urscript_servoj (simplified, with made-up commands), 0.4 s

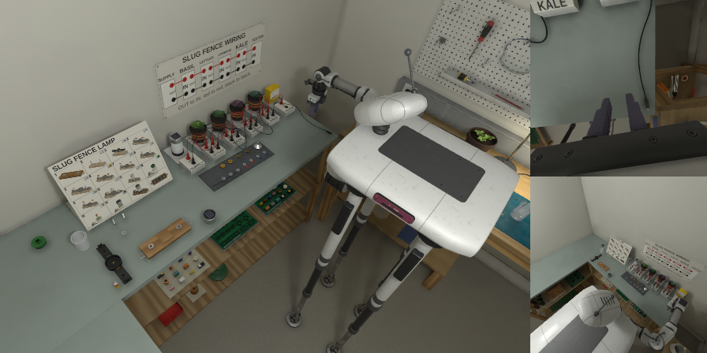R joints 90 111 -93 91 -69 87 -3, 634 -370 989, 0 1 -100, 5 -100 -1, 24. Torso joints 615. Base. Camera -95 968 2166, 39 -53 -76, -74 -67 9
servoj([1.5726, 1.9315, -1.6245, 1.5884, -1.2014, 1.5180, -0.0558])
rq_move(199)
set_torso([0.615])
set_base([0.000, 0.000, 0.0000])

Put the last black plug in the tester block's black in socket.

servoj([1.4888, 1.9398, -1.7737, 1.4379, -1.2277, 1.7381, -0.2008])
set_base([0.000, 0.000, -0.0004])
